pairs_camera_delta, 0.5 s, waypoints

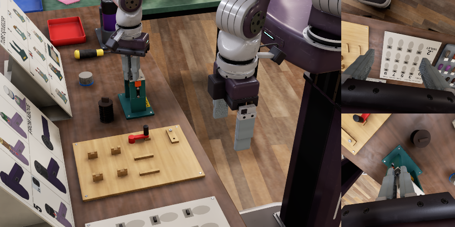R -108 -108 1278, 0 82 57, -97 -14 21, 13. L 114 25 867, 0 82 58, 29 55 -78, 94. Base. Camera 767, 0 -82 -57

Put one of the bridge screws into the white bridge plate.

R: position x=-1 y=+0 z=+0 rotation rx=-0.2 ry=-56.8 rz=-38.8 | L: position x=+0 y=+0 z=+0 | base forward=+0 left=+0 turn_left=+0.0
